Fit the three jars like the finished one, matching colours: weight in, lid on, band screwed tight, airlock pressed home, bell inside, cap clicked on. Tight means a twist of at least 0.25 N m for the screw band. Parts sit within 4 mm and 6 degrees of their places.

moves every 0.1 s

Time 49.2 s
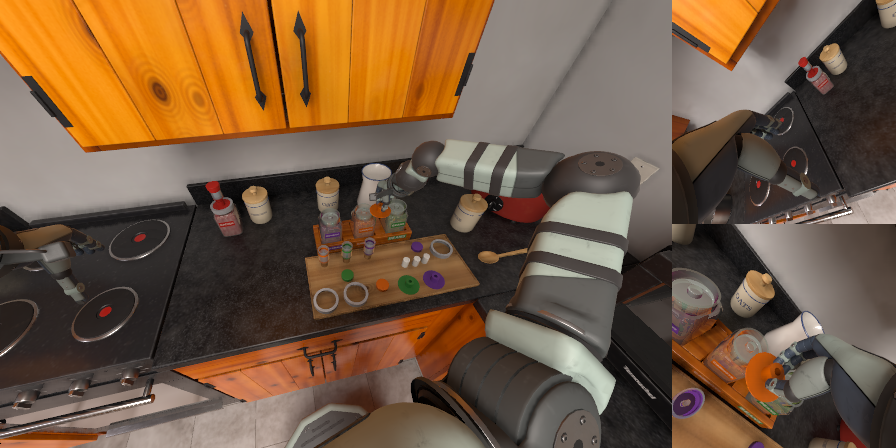C547 R533621385500600500485500599015t513526605i520555605m505553605r492536547e583548315 L402578301501600500543500410081t513510603i518411604m503411605r489410602e406514211

R469500515
R481500509
R492500503
hold
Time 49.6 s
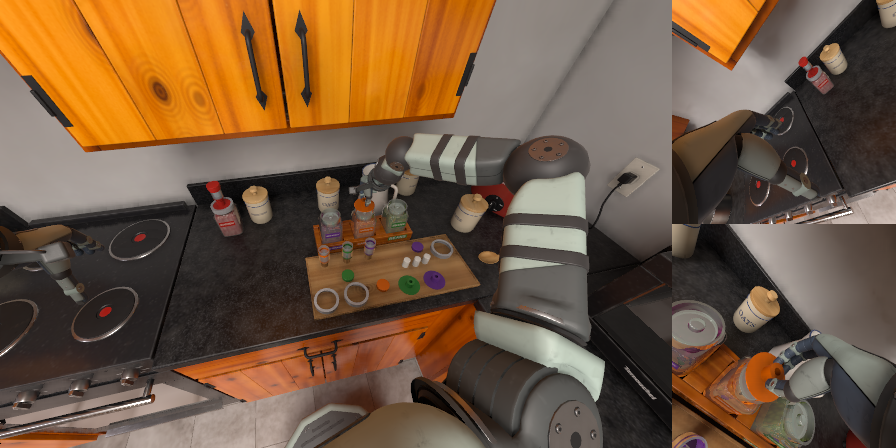C547 R524622390500600500485500599015t513526605i520555605m505553605r492536547e573546320 L402578301501600500543500410081t513510603i518411604m503411605r489410602e406514210

hold
hold
hold
hold
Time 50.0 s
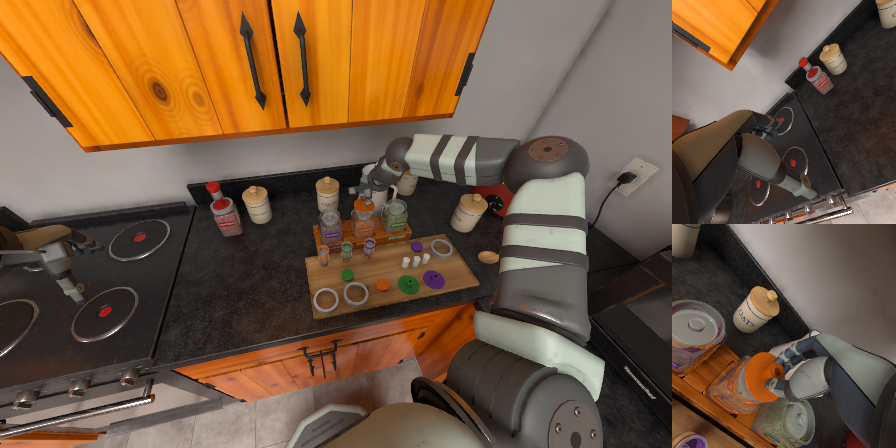C547 R524622391500600500485500599015t513526605i520555605m505553605r492536547e573546320 L402578301501600501543500410081t513510603i518411604m503411605r489410602e406514211

R500499499
R501499499
hold
hold
